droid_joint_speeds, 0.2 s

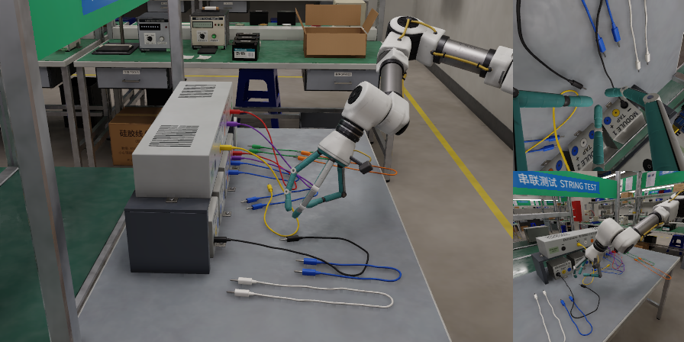R joints 115 33 -115 118 59 -55 75, 694 12 867, 52 24 -82, 75 33 57, 25, tips 0 -16 168, 17 10 199, -17 9 199. Torso joints 224. Base. Camera 736 1152 1460, 4 -92 -40, -100 -4 0

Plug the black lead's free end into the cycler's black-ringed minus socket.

[-0.23, -0.12, -0.14, -0.01, -0.42, -0.31, 0.71, 0.86, 0.000, 0.000, 0.000, 0.000, 0.000, 0.000, 0.000, 0.000, 0.000, -0.006, 0.000, 0.000, 0.00]
